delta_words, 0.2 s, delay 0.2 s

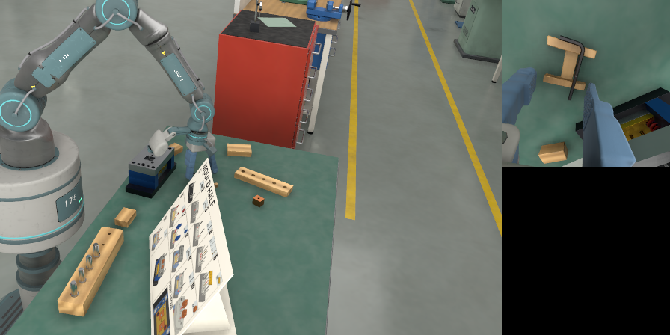R -108 896 1340, -10 100 -3, -85 -10 -53, 76. Base. Camera 924, 6 53 84, 99 -11 0

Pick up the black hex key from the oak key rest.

R right 11 up 15 near 4 tipaway 16 cw 1 tipleft 9 close 40 B500500500
